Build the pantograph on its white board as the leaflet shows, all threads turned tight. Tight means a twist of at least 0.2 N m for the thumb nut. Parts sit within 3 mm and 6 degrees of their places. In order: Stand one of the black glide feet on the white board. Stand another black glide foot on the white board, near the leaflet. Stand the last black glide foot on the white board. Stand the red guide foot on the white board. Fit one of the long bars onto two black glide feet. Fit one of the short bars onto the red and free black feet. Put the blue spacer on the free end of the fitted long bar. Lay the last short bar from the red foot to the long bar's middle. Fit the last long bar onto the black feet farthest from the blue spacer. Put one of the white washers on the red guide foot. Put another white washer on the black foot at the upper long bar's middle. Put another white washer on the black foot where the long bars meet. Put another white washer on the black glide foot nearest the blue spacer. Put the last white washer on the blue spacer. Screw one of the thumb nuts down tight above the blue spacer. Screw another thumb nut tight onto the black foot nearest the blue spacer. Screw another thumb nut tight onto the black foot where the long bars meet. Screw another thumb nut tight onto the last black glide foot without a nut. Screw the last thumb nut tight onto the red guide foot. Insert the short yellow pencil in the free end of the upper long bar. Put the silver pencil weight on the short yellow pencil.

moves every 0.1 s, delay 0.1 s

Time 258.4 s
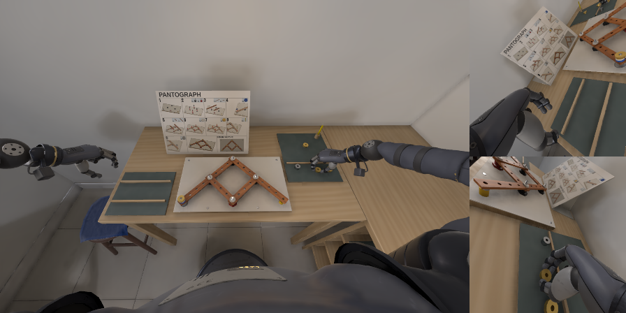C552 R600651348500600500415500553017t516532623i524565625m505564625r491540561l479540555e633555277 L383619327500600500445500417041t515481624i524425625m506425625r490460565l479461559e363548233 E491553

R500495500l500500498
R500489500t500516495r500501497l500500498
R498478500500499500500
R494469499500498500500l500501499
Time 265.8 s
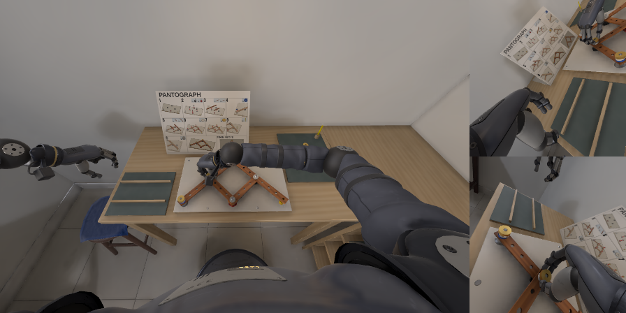C552 R475639333500600499424500565018t514532624i523564625m506565625r490543556l478542551e575592312 L383619327500600500444500417041t515481624i524425625m506425625r490460565l479461559e363548233 E491553

R499501499501553500500
R499501499500554500500e456521491
R499501500500554499500
R499501500500553499500t503521492i498489496m500488495e447513488
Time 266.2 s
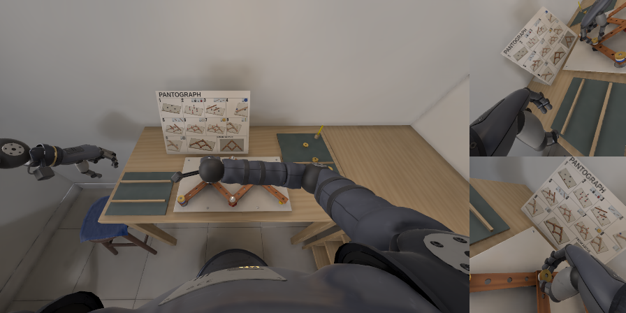C552 R475639333499600500494500600018t514531624i523564625m506564625r490543556l478542551e557602307 L383619327500600500445500417041t515481624i524425625m506425625r490460565l479461559e363548233 E491553

R499501499500546499500t501510497i499495498m500495498
R498501499500535499500t500499500i500501500m500501500e466490503
R498501499500529500500t500499500i500502500m500502500e476458529
R499501500500527500500t501497500i500503500m500502500e479447534 L500500500
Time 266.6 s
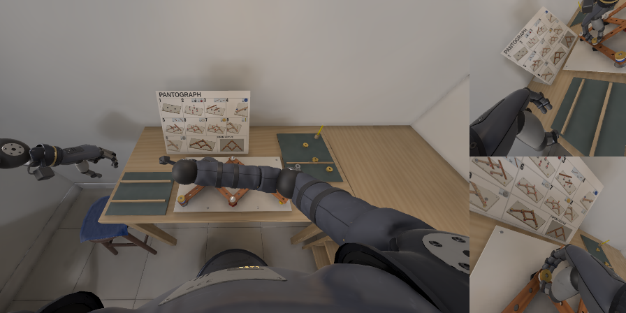C552 R474640333499600501549500587022t513530624i523566625m506567625r490543556l478542551e542597310 L383619327500600500445500417041t515481624i524425625m506425625r490460565l479461559e363548233 E491553

R501500501499518499500t501497500m500502500e484466519
R500499500499507499500i500502500
R501499499i500499500m500501500 L501499500
Rt500497501i500500501r500500503l500498504
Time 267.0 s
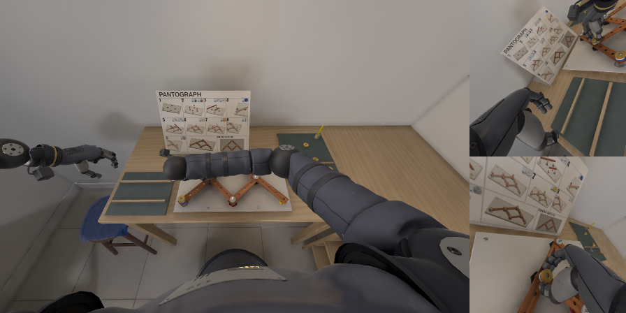C552 R474639333500600500563500578026t514527624i523568625m507569625r490543556l478542551e538588315 L383619327500600500445500417041t515481624i524425625m506425625r490460565l479461559e364548233 E491553

R501500500500499500500t501497501i500501501r500499503l500499503
R499500500500482500500r500498507l501498506e512483512
R500500500500460500500r500499504l501500503e529472520
R503500499500450500500l500500503
